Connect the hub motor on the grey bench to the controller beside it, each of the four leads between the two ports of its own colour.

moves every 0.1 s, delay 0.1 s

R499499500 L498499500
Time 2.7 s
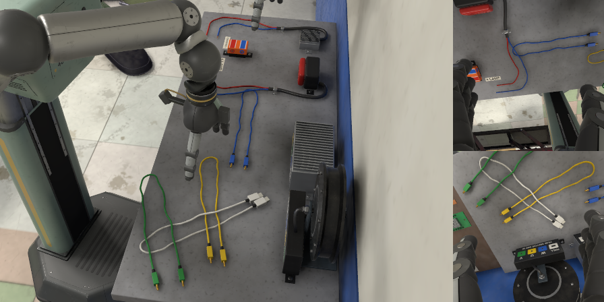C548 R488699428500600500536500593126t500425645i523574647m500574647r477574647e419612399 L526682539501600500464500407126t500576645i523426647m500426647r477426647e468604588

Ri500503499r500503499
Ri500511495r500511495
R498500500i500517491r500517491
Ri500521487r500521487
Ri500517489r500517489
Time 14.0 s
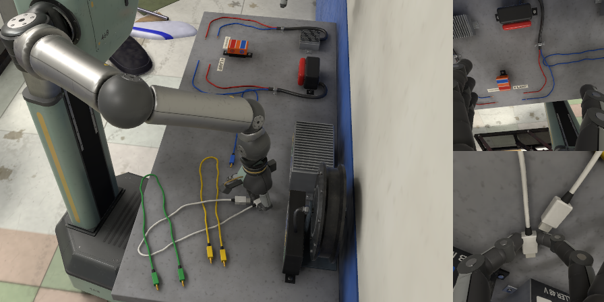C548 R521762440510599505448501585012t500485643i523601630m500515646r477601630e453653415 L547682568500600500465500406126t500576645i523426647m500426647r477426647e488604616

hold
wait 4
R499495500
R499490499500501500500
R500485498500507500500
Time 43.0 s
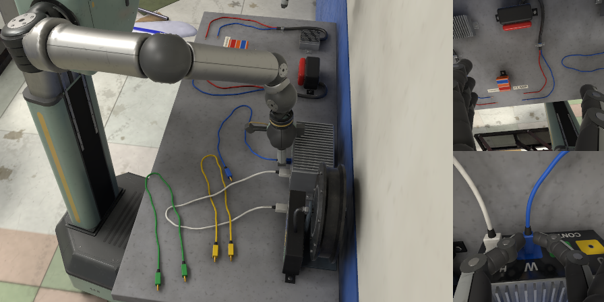C548 R539754471512599505510494599005t500488643i523604628m500511646r477601630e469648439 L547683568500600500465500406126t500576645i523426647m500426647r477426647e488604616

hold
Rr500504496
R497499499
hold
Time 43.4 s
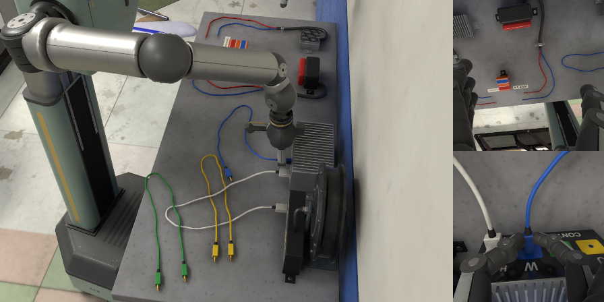C548 R539754471512599505510494599005t500488643i523604628m500511646r477604628e469648439 L547682568500600500465500406126t500576645i523426647m500426647r477426647e488604616

hold
Rt500528484m500458470r500499501
Rt500509496m500485494r500500501
R498499499t500499500m500499500
R497498499m500500499r500501499
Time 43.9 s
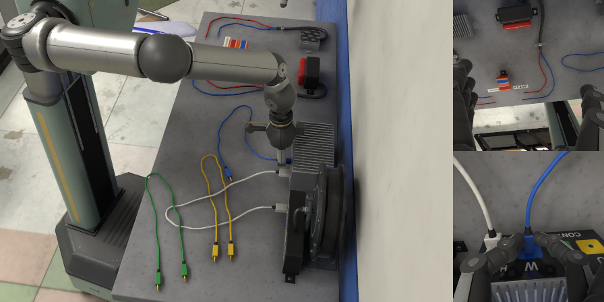C548 R539753471512599505510494599007t500487643i523604628m500512647r477603629e469647439 L547682568500600500465500406126t500576645i523426647m500426647r477426647e488604616

R494495500m500500499
R490490500500501500500t500499499
R481484501499507500500t500497499m500501499
R471482501499514500500t500496500m500502500
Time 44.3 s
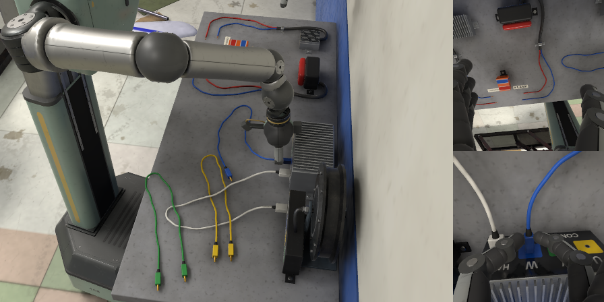C548 R537751471512599504511494599010t500486643i523604628m500513646r477605627e467646438 L547682568500600500465500406126t500576645i523426647m500426647r477426647e488604616

R464486501499522501500t500496501i500499500m500504500r500499501e488489485
R462492501499529501500i500499501m500504501e490493487
R464497501498532502500t500497502r500498502
R465500500498533502500
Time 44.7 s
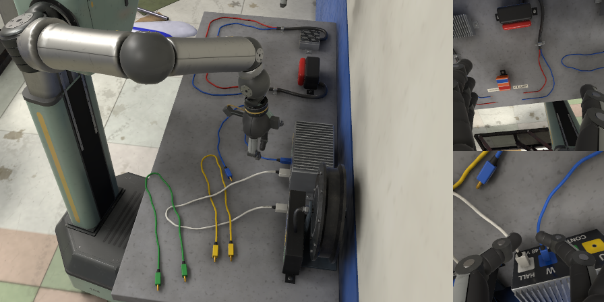C548 R522746471512599498546496589017t500482644i523603628m500517646r477604628e462641431 L547682568500600500465500406126t500576645i523426647m500426647r477426647e488604616

R465504501499533502500
R465507500499532502500
R468510500499529502500e500508497
R473513500499523502500
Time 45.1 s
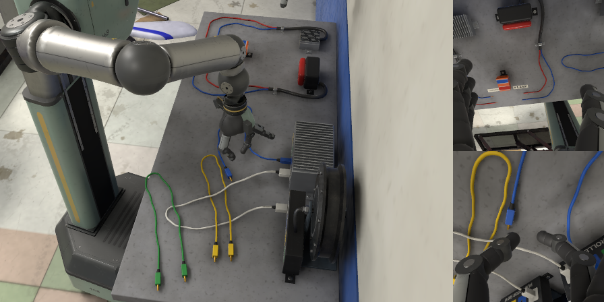C548 R507748471506599492582499558020t500480645i523603629m500518647r477603629e460644426 L547682568500600500465500406126t500576645i523426647m500426647r477426647e488604616

R480512501500516501500
R486510500500509501500
R493505500500504501500
R497501500500501500500
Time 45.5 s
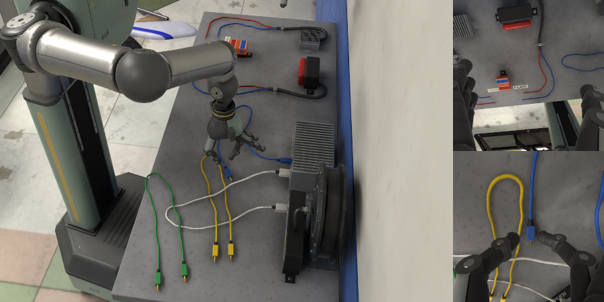C548 R499754471503600491592501539020t500480645i523603629m500518647r477603629e460647425 L547682568500600500465500406126t500576645i523426647m500426647r477426647e488604616

hold
hold
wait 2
R500500499
hold
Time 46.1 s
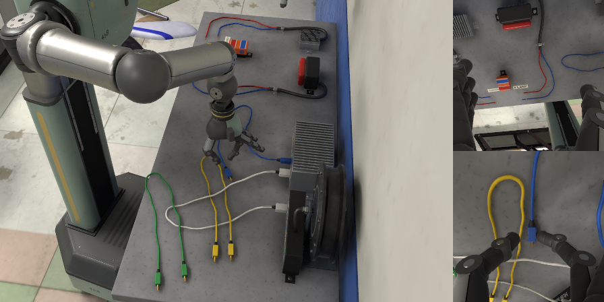C548 R500753471503600491592501539020t500480645i523603629m500518647r477603629e460647425 L547682568500600500465500406126t500576645i523426647m500426647r477426647e488604616

hold
R499499500
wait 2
R501501497500499500500
R503503493500497500500
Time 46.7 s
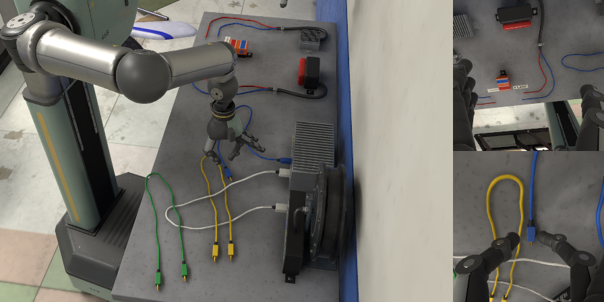C548 R500753471503600491592501539020t500480645i523603629m500518647r477603629e460647425 L547682568500600500465500406126t500576645i523426647m500426647r477426647e488604616

R506506487500494500500
R509509483500492500500
R509512483500492500500
R507514486500493499500
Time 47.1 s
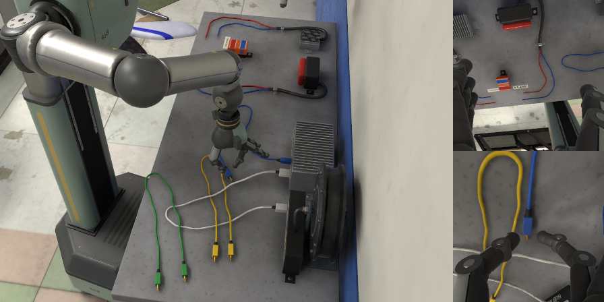C548 R504757466504600491588501548020t500480645i523603629m500518647r477603629e459649424 L547682568500600500465500406126t500576645i523426647m500426647r477426647e488604616

R503513492
R501509497
R498505500
R496503503
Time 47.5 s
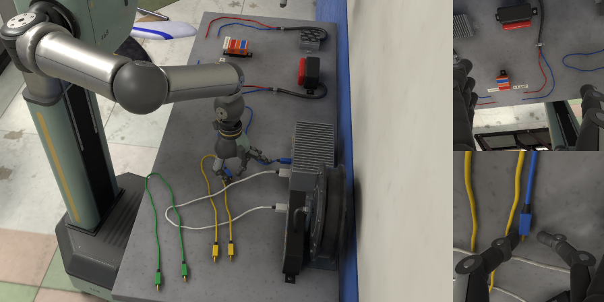C548 R505761463506599491585500552020t500480645i523603629m500518647r477605627e459652422 L547682568500600500465500406126t500576645i523426647m500426647r477426647e488604616

R494502506499505502500r500497503
R493501510499510502500r500496504e508501510
R493501513500513502500r500494504
R493501512500513502500r500493505
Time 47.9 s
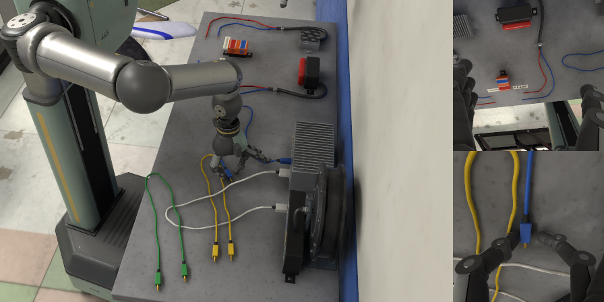C548 R504762466505599490590500544020t500480645i523603629m500518647r477606625e460652423 L547682567500600500465500406126t500576645i523426647m500426647r477426647e488604616

R494502509499509502500r500492506
R496503506499505502500r500493506
R497502503
hold
